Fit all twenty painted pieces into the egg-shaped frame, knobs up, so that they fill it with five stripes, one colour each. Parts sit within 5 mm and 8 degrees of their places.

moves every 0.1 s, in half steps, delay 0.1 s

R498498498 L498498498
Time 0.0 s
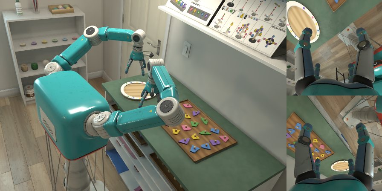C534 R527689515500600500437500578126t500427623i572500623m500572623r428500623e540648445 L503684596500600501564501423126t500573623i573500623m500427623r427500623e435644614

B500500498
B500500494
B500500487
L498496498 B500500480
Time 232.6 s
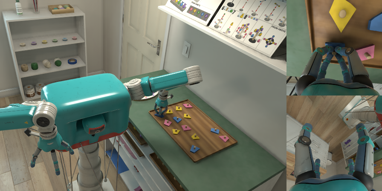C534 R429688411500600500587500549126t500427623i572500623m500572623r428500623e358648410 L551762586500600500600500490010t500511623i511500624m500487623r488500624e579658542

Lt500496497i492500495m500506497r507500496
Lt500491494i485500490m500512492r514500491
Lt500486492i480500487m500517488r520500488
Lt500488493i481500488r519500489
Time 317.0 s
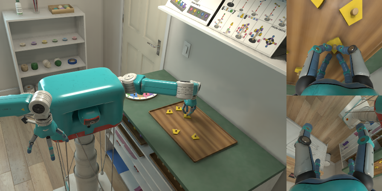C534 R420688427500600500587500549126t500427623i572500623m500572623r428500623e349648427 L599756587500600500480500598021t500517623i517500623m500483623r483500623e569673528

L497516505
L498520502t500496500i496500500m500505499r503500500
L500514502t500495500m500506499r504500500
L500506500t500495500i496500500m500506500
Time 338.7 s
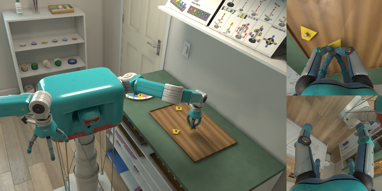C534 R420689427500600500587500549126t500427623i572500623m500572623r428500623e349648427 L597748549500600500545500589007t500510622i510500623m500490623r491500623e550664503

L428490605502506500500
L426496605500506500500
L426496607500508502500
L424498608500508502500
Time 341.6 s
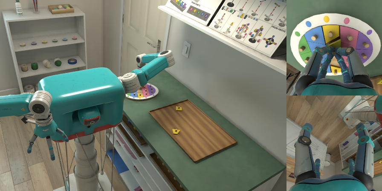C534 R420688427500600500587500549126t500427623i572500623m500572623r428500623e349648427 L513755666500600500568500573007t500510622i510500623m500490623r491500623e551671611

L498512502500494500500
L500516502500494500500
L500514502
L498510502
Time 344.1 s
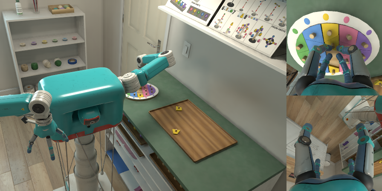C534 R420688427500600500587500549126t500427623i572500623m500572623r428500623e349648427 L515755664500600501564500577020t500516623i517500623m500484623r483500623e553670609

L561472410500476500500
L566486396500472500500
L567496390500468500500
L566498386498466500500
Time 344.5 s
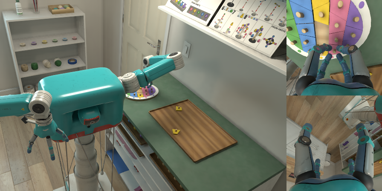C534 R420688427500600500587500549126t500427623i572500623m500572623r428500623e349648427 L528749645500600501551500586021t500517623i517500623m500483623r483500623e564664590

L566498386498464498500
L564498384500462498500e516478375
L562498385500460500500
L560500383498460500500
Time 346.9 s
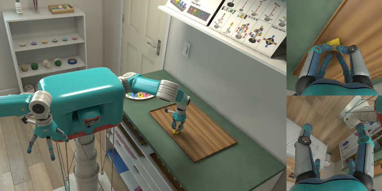C534 R420689427500600500587500549126t500427623i572500623m500572623r428500623e349648427 L575757546500600500455500589021t500517623i517500623m500483623r483500623e543658499

L498520502t500497500i495500500m500504500r505500500
L498514500t500496500m500505500
L498506502i494500500r505500500
L500500502t500496501i494500500m500505500r506500500
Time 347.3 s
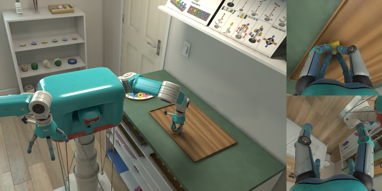C534 R420689427500600500587500549126t500427623i572500623m500572623r428500623e349648427 L575761546500600500455500589016t500515623i515500624m500485623r485500624e545661500

Lt500496501i494500500m500505500r506500500
Lt500496500i496500499m500505500r506500499
Lm500502499r503500498
Lt500494496i490500494m500508495r510500494
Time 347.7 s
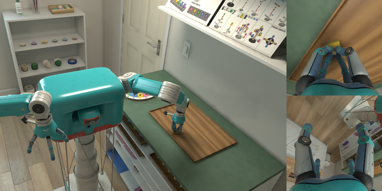C534 R420688427500600500587500549126t500427623i572500623m500572623r428500623e349648427 L575761546500600500455500589009t500511624i511500625m500488624r489500625e545661500

Lt500490494i483500490m500515491r516500490
Lt500487492i479500487m500519488r520500487
L500492502t500488493i480500488r520500488
L498486502
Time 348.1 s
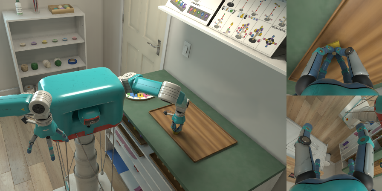C534 R420689427500600500587500549126t500427623i572500623m500572623r428500623e349648427 L575761546500600500455500589007t500510623i510500623m500489623r490500623e545661500

L497474505
L496462511
L489452528500506500500
L480448546500512500500
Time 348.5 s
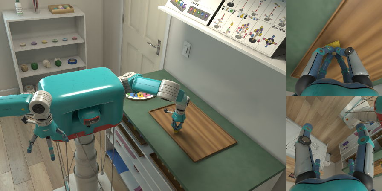C534 R420689427500600500587500549126t500427623i572500623m500572623r428500623e349648427 L575758547500600500455500589007t500509623i510500623m500490623r490500623e543658500

L469452573500520500500
L461462595500528500500e535464559
L453478610500536500500
L446490618500542502500
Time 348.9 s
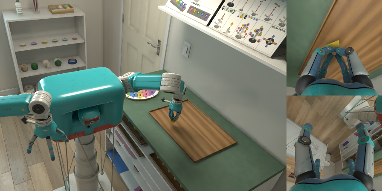C534 R420689427500600500587500549126t500427623i572500623m500572623r428500623e349648427 L569747562501600500468500595007t500509623i510500623m500490623r490500623e547650508

L441496621500548502500
L440498617500550502500
L438498615500552502500
L436498616502554500500
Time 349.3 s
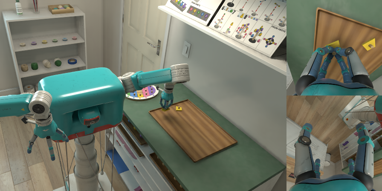C534 R420688427500600500587500549126t500427623i572500623m500572623r428500623e349648427 L557746587500600499501501600007t500509623i510500623m500490623r490500623e560649530

L434498614502554500500
L431498612500554502500
L429498611500552502500
L427498609500548500500
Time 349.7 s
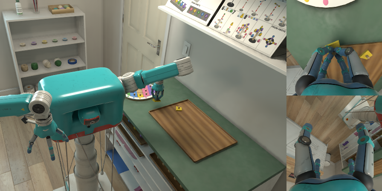C534 R420688427500600500587500549126t500427623i572500623m500572623r428500623e349648427 L542746612500600499539500592007t500509623i510500623m500490623r490500623e568653557

L424502606500546500500
L423506602502542500500
L431516588502534500500
L446524571500524500500
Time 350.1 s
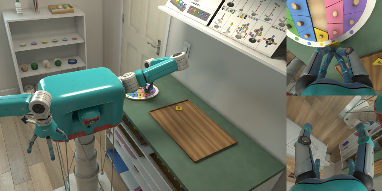C534 R420688427500600500587500549126t500427623i572500623m500572623r428500623e349648427 L526747634500600499567500574007t500509623i510500623m500490623r490500623e565660584

L462528550500514502500
L477528529502506500500
L488522514502502500500
L495514505
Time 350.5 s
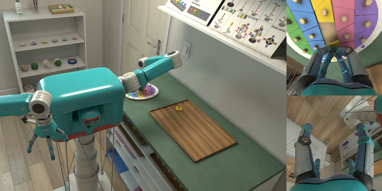C534 R420688427500600500587500549126t500427623i572500623m500572623r428500623e349648427 L517753646500600500576500565007t500509623i510500623m500490623r490500623e560666598

L498508502
Lr519499489
hold
hold
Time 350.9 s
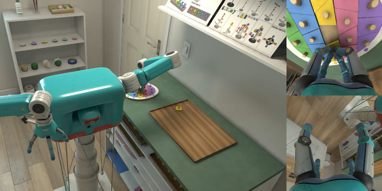C534 R420688427500600500587500549126t500427623i572500623m500572623r428500623e349648427 L516756646500600500576500565007t500509623i510500623m500490623r490500623e559667600

hold
L500504500500502500500
L500508502500504500500
L500512502
L500514500500502500500
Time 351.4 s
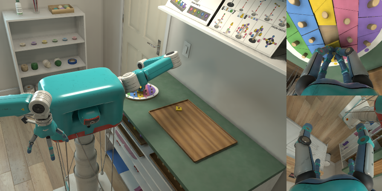C534 R420688427500600500587500549126t500427623i572500623m500572623r428500623e349648427 L516757646500600500577500564007t500509623i510500623m500490623r490500623e559667600

L500510498
L499504496500502500500
L499502496
hold
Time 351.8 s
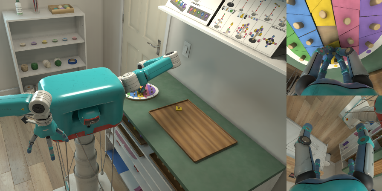C534 R420688427500600500587500549126t500427623i572500623m500572623r428500623e349648427 L516759646500600500578500563007t500509623i510500623m500490623r490500623e559667601

L498502500
hold
hold
hold
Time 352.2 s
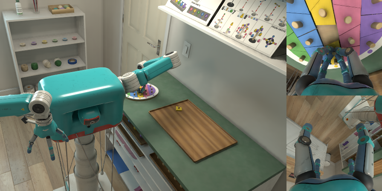C534 R420688427500600500587500549126t500427623i572500623m500572623r428500623e349648427 L516760646500600500578500563007t500509623i510500623m500490623r490500623e558668601

Lt500494497i490500495m500509495r510500495
Lt500499500i499500500m500501500r501500500
Lt500502500i501500500m500499500r499500500
Lt500503500i503500500m500497500r497500500
Lt500504499i504500499m500496499r496500499
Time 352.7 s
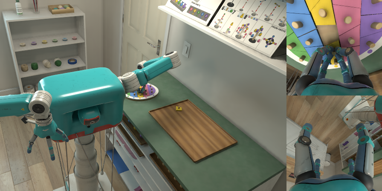C534 R420688427500600500587500549126t500427623i572500623m500572623r428500623e349648427 L516760646500600500578500563009t500511623i511500624m500488623r489500624e558667601

hold
Li503500500m500499500
Lt500501500i502500500m500499500
L502492500t500503501i503500500m500498501r497500500
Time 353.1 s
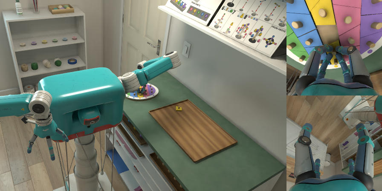C534 R420688427500600500587500549126t500427623i572500623m500572623r428500623e349648427 L516760646500600500578500563016t500514622i514500623m500485623r485500623e558668601

L508478497
L519464490500498500500
L533458482500496500500t500501500m500499500
L553462470500494500500
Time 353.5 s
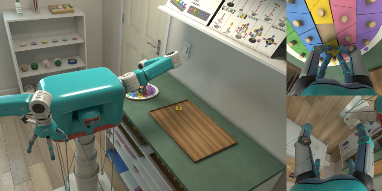C534 R420688427500600500587500549126t500427623i572500623m500572623r428500623e349648427 L518756645500600500578500563020t500517623i517500623m500484623r483500623e560666598

L574468458500490500500
L588478449498486500500
L596488446498482498500
L600494445500480498500
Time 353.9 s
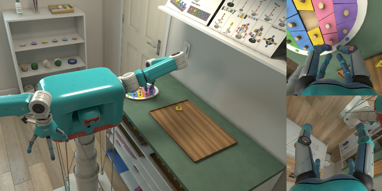C534 R420688427500600500587500549126t500427623i572500623m500572623r428500623e349648427 L533749636500600500573500568021t500517623i517500623m500483623r483500623e566659583

L602498445500480500500
L604498444500480500500
L602498445500480500500
L602500445500480498500
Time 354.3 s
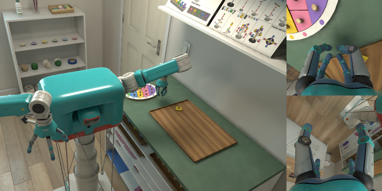C534 R420688427500600500587500549126t500427623i572500623m500572623r428500623e349648427 L555749624500600500562500578021t500517623i517500623m500483623r483500623e568654566

L602504445500482498500
L592508448500484500500
L578514457500488500500
L559520469500492498500
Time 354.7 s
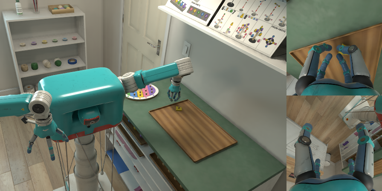C534 R420688427500600500587500549126t500427623i572500623m500572623r428500623e349648427 L576750613500600500551500586021t500517623i517500623m500483623r483500623e568654554

L541522478
L524520487500498500500
L511514494
L504508499
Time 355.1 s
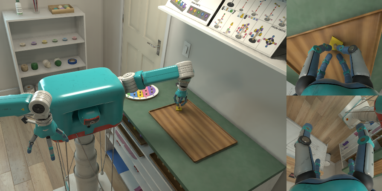C534 R420688427500600500587500549126t500427623i572500623m500572623r428500623e349648427 L586755607500600500548500588021t500517623i517500623m500483623r483500623e570657551

L500502502
hold
hold
L497506505
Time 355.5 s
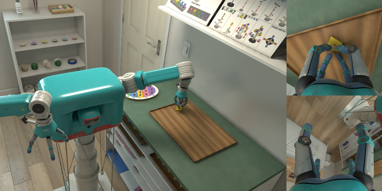C534 R420688427500600500587500549126t500427623i572500623m500572623r428500623e349648427 L587756607500600500548500588021t500517623i517500623m500483623r483500623e570658552

L495516507
L497522505
L500522502t500496500i495500500m500504500r504500500
L500514502t500495500m500505500r505500500
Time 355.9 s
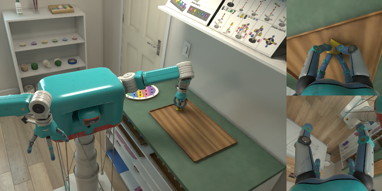C534 R420688427500600500587500549126t500427623i572500623m500572623r428500623e349648427 L586760608500600500548500588021t500517623i517500623m500483623r483500623e571659554

L498506502t500495500i495500500m500505500
L498500500t500495500i494500500m500505500r505500500
Lt500495500i494500500m500505500r505500500
L500498500t500495500i494500500m500506500r505500500
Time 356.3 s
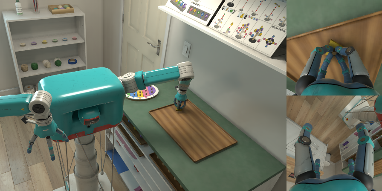C534 R420688427500600500587500549126t500427623i572500623m500572623r428500623e349648427 L586762608500600500548500588010t500512623i512500624m500488624r487500623e571660555

Lt500498499i497500499m500503499r502500499
Lt500494496i491500494m500510494r509500495
Lt500489493i484500489m500516489r516500490
L500498502t500487492i481500487m500519487r519500488
L498492502i482500489m500518489
